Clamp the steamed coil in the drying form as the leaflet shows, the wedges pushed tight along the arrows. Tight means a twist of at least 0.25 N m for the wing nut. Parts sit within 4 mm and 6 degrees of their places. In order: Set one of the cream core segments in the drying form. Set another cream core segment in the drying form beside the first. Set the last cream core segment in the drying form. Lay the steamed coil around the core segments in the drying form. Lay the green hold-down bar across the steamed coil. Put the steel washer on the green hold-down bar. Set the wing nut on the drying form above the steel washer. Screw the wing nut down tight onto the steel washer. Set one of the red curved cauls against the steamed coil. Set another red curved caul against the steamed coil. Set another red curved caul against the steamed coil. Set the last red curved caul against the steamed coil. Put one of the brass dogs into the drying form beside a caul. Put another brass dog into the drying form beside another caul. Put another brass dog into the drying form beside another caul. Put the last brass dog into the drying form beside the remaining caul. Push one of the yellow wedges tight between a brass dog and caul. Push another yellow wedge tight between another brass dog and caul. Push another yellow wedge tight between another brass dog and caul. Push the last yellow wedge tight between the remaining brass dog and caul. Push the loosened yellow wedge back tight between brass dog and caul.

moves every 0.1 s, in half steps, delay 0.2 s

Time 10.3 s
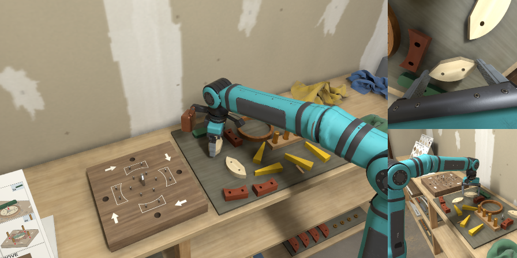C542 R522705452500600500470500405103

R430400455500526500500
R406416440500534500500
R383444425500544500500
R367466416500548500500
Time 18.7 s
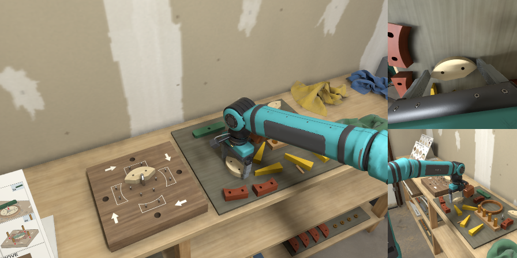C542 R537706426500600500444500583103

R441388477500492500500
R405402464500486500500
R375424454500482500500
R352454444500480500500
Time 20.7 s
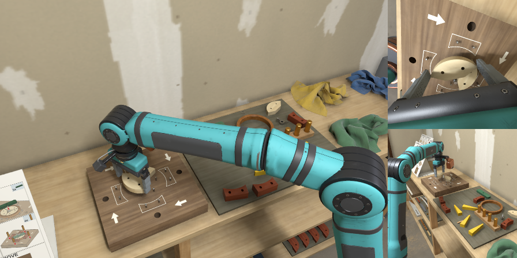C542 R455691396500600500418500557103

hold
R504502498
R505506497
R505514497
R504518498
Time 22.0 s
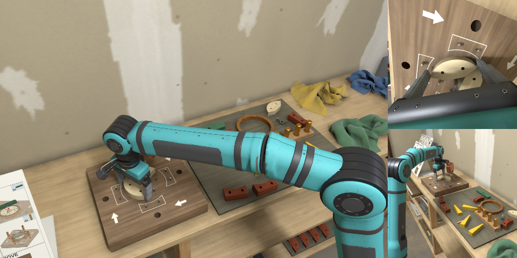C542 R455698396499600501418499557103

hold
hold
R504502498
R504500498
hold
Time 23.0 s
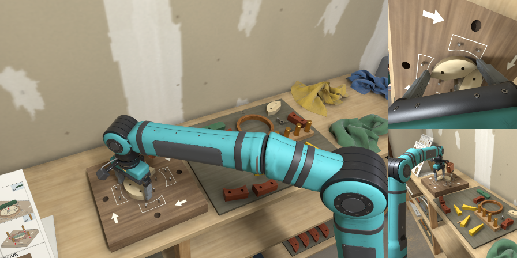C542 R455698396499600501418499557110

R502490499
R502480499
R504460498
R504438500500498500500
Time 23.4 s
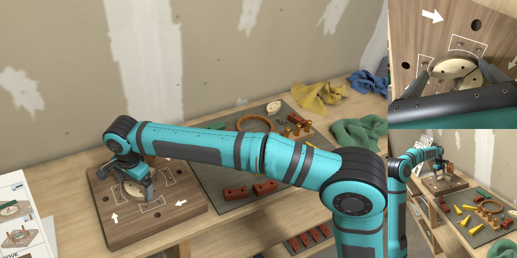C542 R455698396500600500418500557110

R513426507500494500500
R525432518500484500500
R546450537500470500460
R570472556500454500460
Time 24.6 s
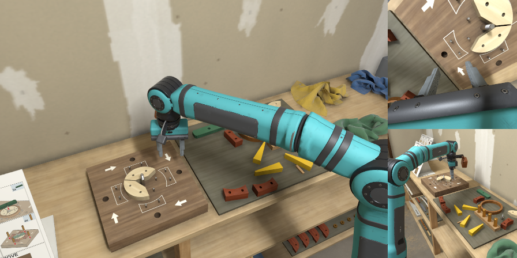C542 R486684423500600499401500489057

R635498613502410499500
R635496613502410499500
R635496613502410499500
R635496613500410500500
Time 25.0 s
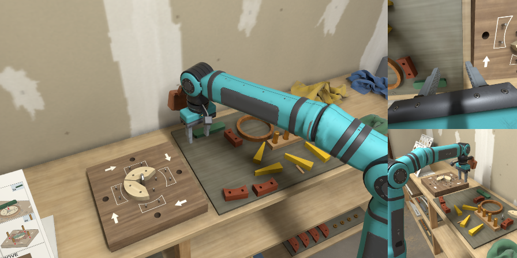C542 R508684442500600500419500441057

R635498613500412500500
R635498613502412499500
R635498613502412499500
R635496613502410499500
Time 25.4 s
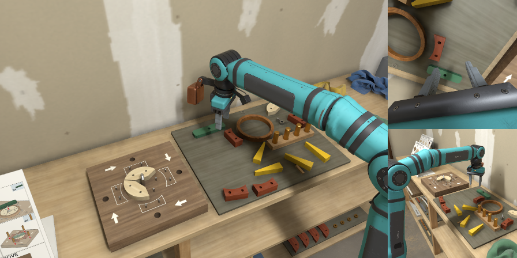C542 R530684461500600499459499409057

R635504613502410499500
R635516613502410499500
R632536612502412499500
R628558609501414497500
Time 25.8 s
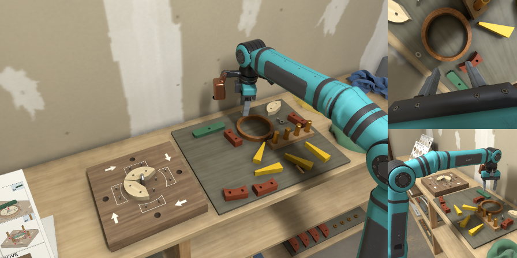C542 R552684481499600500509500400057

R618570601501422497500
R603572586501432497500
R580556567502446499500
R555536546502462499500
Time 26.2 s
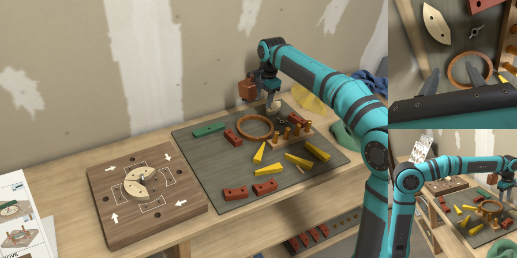C542 R573693499499600500555500417057

R532518526502478499500
R515506512
hold
hold
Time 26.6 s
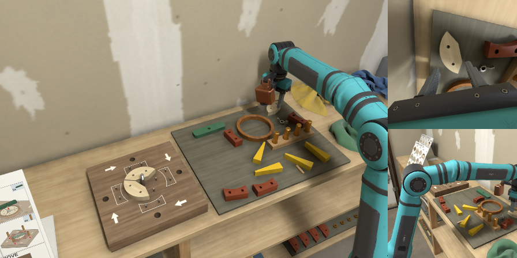C542 R584700509500600500575500434057

R499496498500500500500
hold
R501498497
R500504496
R499510494
R499522494
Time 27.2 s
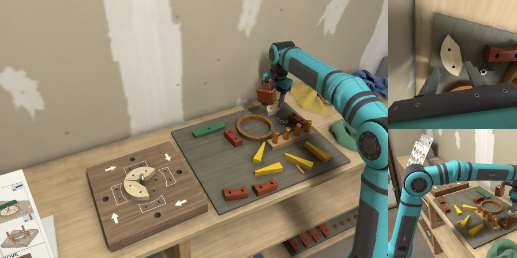C542 R585701509500600500576500435057

R500528496
R501528497
R502522499
hold
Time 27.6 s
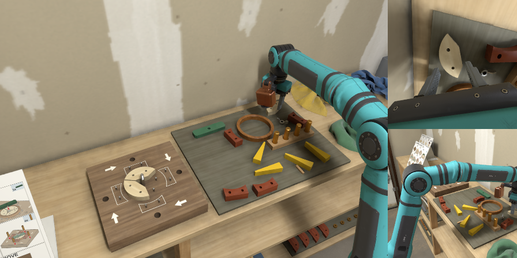C542 R585704509500600500576500435057

R501504497
hold
R499498498500500500460
R502498499500500500460
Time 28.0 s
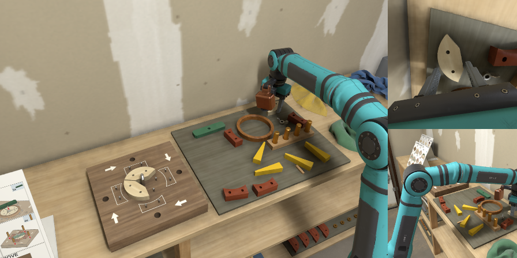C542 R585707509500600500576500435057

R502498499500500500460
R502498499500500500490
R501498497500500500490
R501498497500500500490
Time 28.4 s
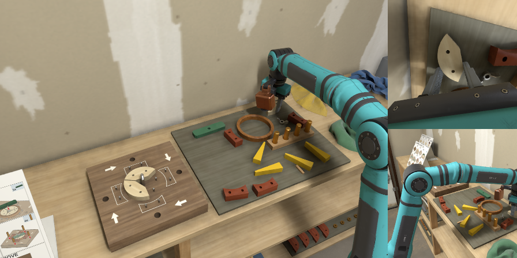C542 R585707509500600500576500435046

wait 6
R499498498
hold
hold
R499488498
R499474498
R497446495500502500500
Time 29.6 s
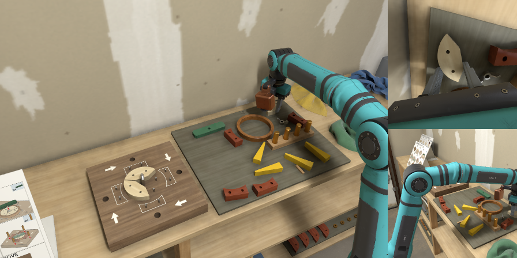C542 R584707509500600500576500435046

R493420490500506500500
R477398478500514500500
R458392463500526500500
R433400440500542500500
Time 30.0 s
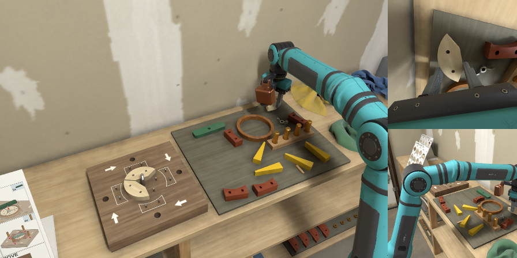C542 R584701508500600500575500434046

R411418420500556500500
R392446400500568500500
R379470391501576502500
R372488386501580502500
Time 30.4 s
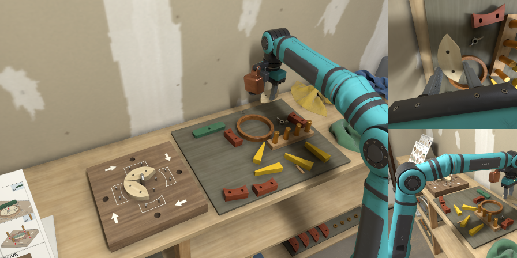C542 R572683498500600500556500417046

R371494384501582502500
R370496383499582503500
R370498383499582503500
R370498383499582503500
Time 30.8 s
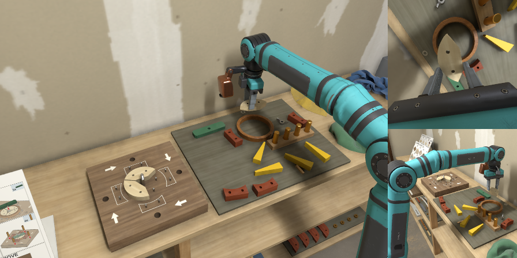C542 R551681480501600501513501401046

R372498382498582501500
R370498383498582501500
R370500383499582503500
R371500384501582502500
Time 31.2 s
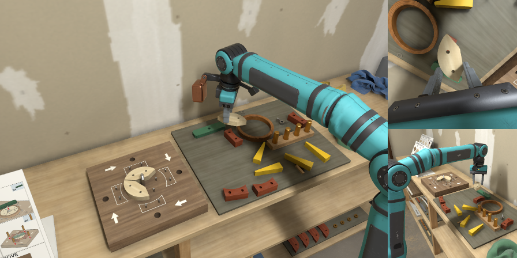C542 R529680460501600500466500406046

R370498383501582502500
R370498383500582500500
R370498383498584501500
R371498384499584503500
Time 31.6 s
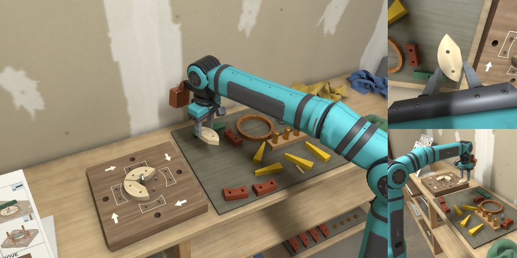C542 R508680441501600501427501432046

R373498385499582503500
R381498392501576502500
R393500402498568501500
R415510422498554501500
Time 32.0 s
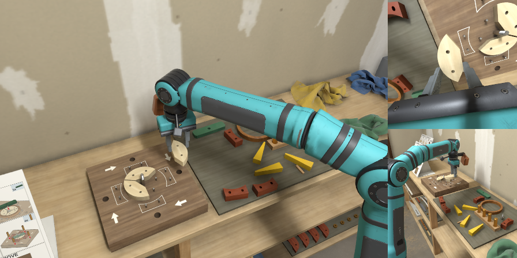C542 R486681422500600500404500473046

R436524441498542501500
R461542464500526500500
R480556479500514500500
R494552492
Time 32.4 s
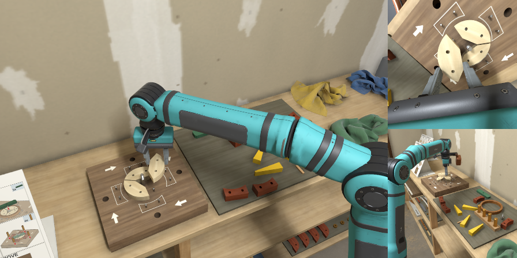C542 R473682410500600500400500502046

R500540496
R501520497
hold
hold
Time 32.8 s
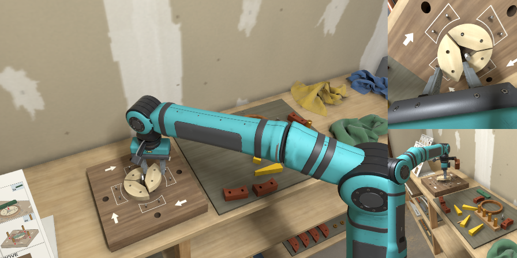C542 R470691408500600500400500508046

hold
hold
hold
R504496498
R504494500
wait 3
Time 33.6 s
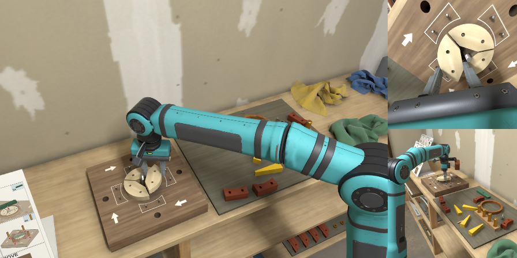C542 R470692408500600500400500508046

R501504497
R502510499
R502518499
R502522499
R504520498
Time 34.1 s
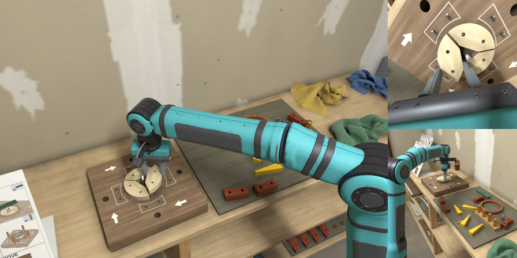C542 R470693408500600500400500508046

R503518496
hold
hold
hold
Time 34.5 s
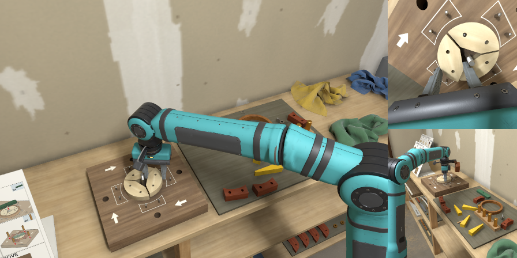C542 R470697408500600500400500508046

R502498499500500500510
R502498499500500500504
R502496499
R502488499
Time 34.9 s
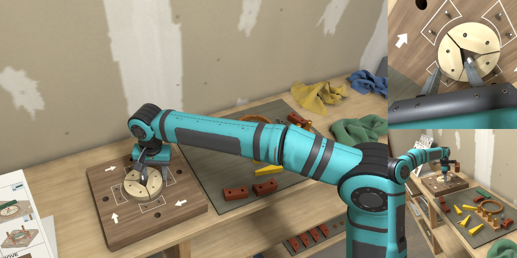C542 R470698408500600500400500508056

R504474498
R504450498
R507432501
R521432510
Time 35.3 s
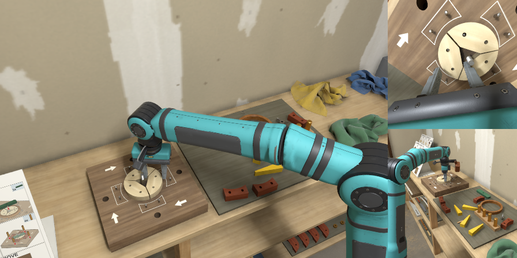C542 R470696408500600500400500508050

R538442521501500502478
R565464539
R588480553
R612492568
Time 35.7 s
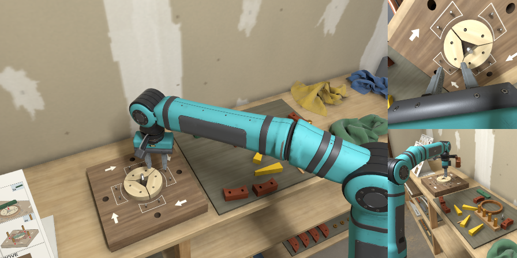C542 R474686410500600500400500508028

R629496580
R640498588
R645498589
R645498589
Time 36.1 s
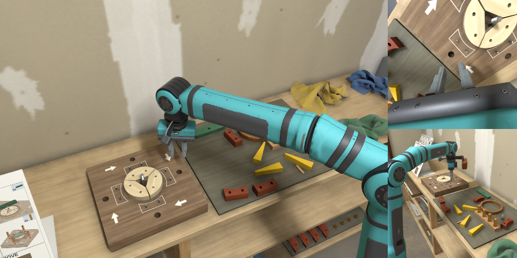C542 R492684422499600500400499508028

R645496589
R645498589
R646498591
R646498591
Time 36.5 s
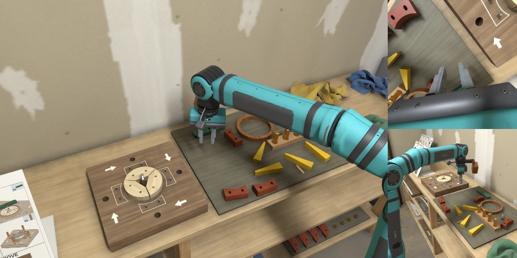C542 R515684437499600500400499508028

R646496591
R646496591501500497500
R646498591
R644498592
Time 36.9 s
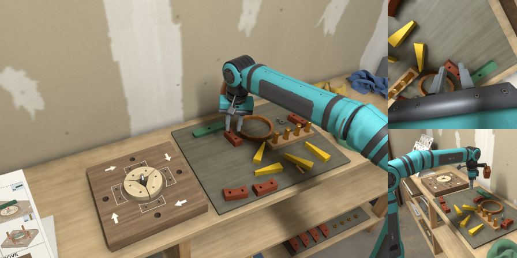C542 R539684452499600500400499508028

R642500589
R633504582
R619512574
R594530560
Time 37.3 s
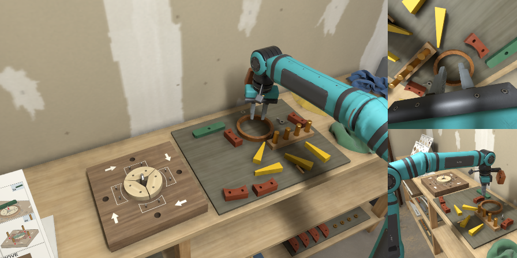C542 R563684468500600499400500508028

R570548545
R542566525
R523572513
R509560504
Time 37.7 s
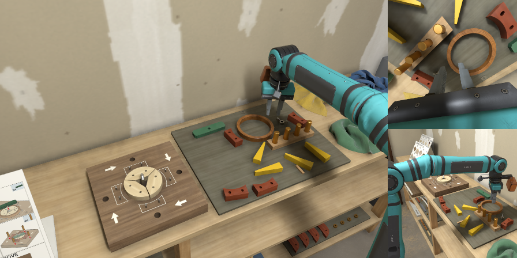C542 R577689477500600500400500508028

R503542501
R502520499
hold
hold
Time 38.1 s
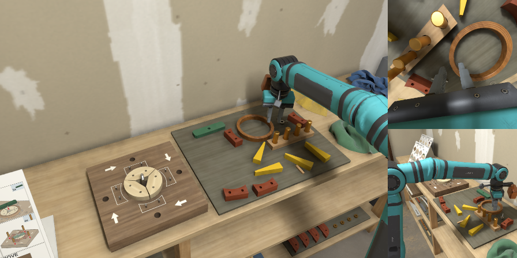C542 R580699479500600500400500508028

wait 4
R499498498
hold
hold
R501504497
R502510495
R502522495
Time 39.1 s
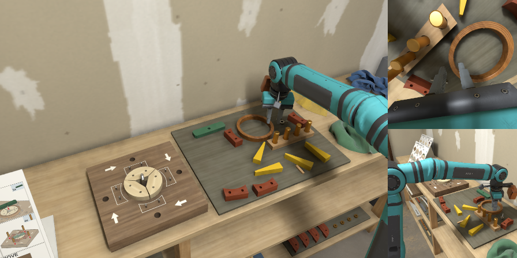C542 R579701479500600500400500508028

R502530495
R501528497
R501522497
R502512499
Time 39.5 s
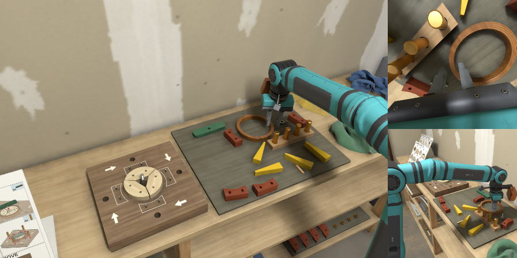C542 R579704478500600500400500508028

hold
hold
hold
R501496497500500500472
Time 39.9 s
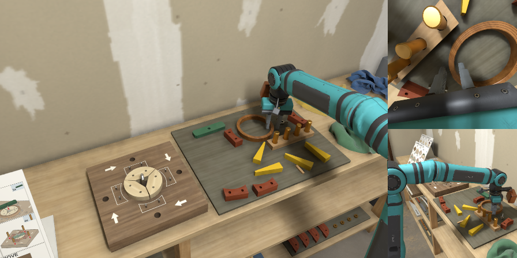C542 R580707478500600500400500508028

hold
hold
hold
hold
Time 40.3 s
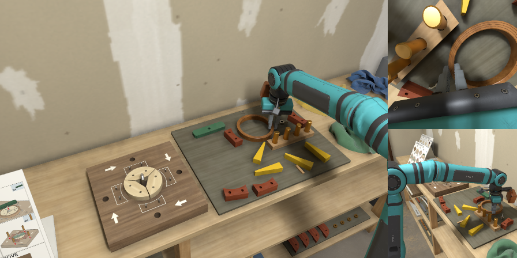C542 R580707478500600500400500508011

hold
R500486500
R500472500
R500446500
R501422497
R497400495
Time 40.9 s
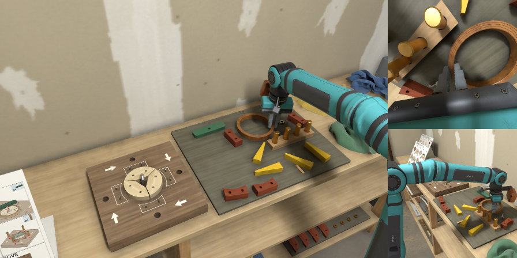C542 R579705478500600500400500508011

R493392490
R475400482501498502500
R455418469501494502500
R427446450500490500500
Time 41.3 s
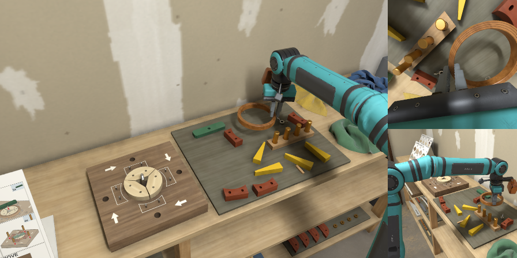C542 R579689478500600500400500508011

R403470433500488500500
R379488418498486501500
R366494410499484503500
R358498404499484503500
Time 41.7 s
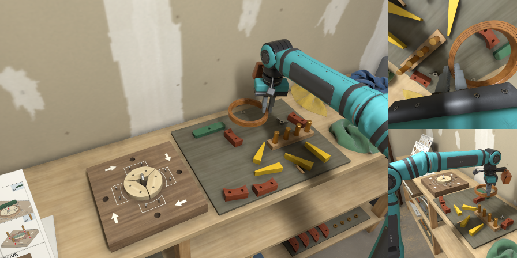C542 R566681470501600500400501502011

R357498402499484503500
R355498402499484503500
R355498402498484501500
R355498402498482501500
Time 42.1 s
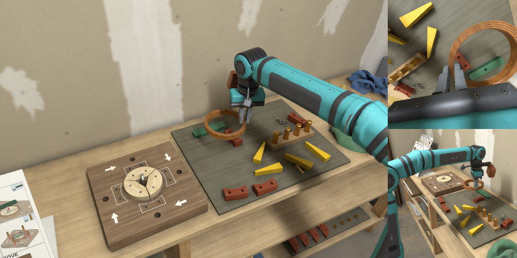C542 R543680454501600500400501493011

R355498402498482501500
R356498403499484503500
R355498402499484503500
R355498402499484503500
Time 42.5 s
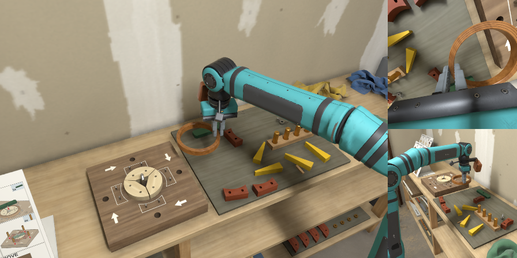C542 R519680438501600500402501483011

R356500403499484503500
R366498410499484503500
R379500418499486503500
R403508433499488503500
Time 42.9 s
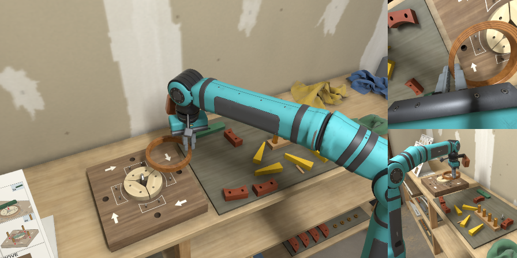C542 R495680422501600500403501474011

R426522448498492501500
R454542467
R476556483500498500500
R492554493
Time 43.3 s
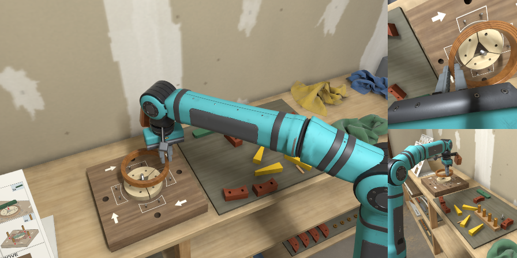C542 R479683411500600500405500467011

R500538496
R501518497
hold
R502500499
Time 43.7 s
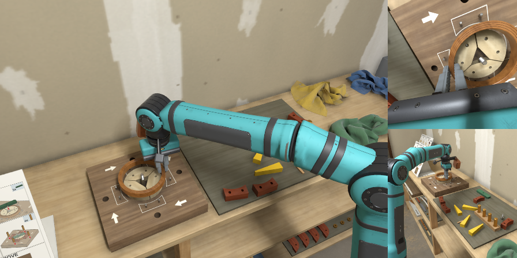C542 R476691410501600500406501467011

hold
hold
hold
hold
R501498497
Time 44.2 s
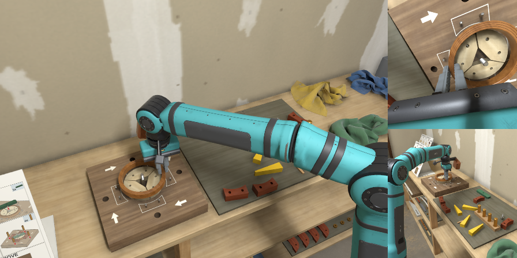C542 R476692410501600500406501467011

R501502497
R501508497
R502514499
R502518499
R502520499
R502516499
